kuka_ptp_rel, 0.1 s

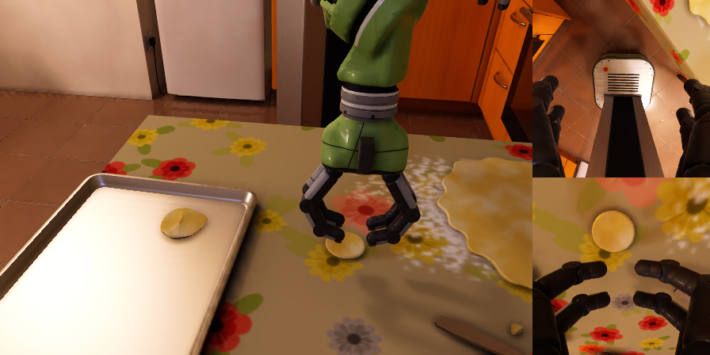R joints 36 5 25 71 143 109 63, 475 -491 48, 15 -14 -98, 70 72 0, 25, tips 18 -20 130, 18 21 131, -18 20 131, -18 -20 131. L joints -36 -53 95 76 106 164 -128, 317 23 221, 0 0 -100, 0 -100 0, 126, tips 18 74 147, 18 -74 147, -18 -74 147, -18 74 147. Torso joints 718. Camera 766 -817 428, -68 46 -57, 57 82 -1

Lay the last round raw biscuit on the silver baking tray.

R: PTP_REL {A1 0.08, A2 -0.30, A3 0.01, A4 0.23, A5 0.06, A6 -0.08, A7 -0.03}
R: GRIP(24.8)
